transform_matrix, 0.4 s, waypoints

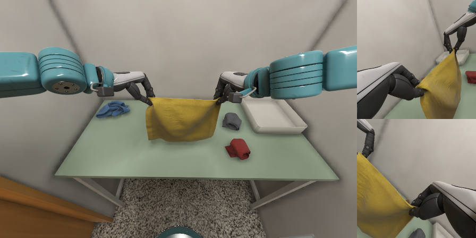R 481 -171 1100, 25 14 -96, 96 7 26, 0, tips 15 40 125, 22 50 126, 4 47 124. L 498 57 1100, 5 -40 -91, -84 49 -26, 0, tips 16 -40 125, 21 -53 126, 5 -45 125. Base. Head -5 46. Camera 147 -7 1366, 69 -6 -72, -9 -100 0
right matrix: -0.108 0.962 0.251 0.481 0.987 0.074 0.142 -0.171 0.118 0.263 -0.957 1.100; gripper: 0.000; thumb: 0.015 0.040 0.125; index: 0.022 0.050 0.126; middle: 0.004 0.047 0.124
left matrix: -0.547 -0.836 0.048 0.498 -0.777 0.485 -0.401 0.057 0.312 -0.257 -0.915 1.100; gripper: 0.000; thumb: 0.016 -0.040 0.125; index: 0.021 -0.053 0.126; middle: 0.005 -0.045 0.125
base: 0.000 0.000 0.000
head: -0.088 0.803

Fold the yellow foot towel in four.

right matrix: -0.059 0.973 0.222 0.470 0.995 0.039 0.094 -0.181 0.083 0.226 -0.971 1.092; thumb: 0.019 0.074 0.108; index: 0.018 0.026 0.114; middle: 0.005 0.040 0.120
left matrix: -0.360 -0.927 0.104 0.489 -0.875 0.297 -0.382 0.055 0.323 -0.228 -0.918 1.092; thumb: 0.020 -0.074 0.108; index: 0.019 -0.029 0.114; middle: 0.005 -0.035 0.119
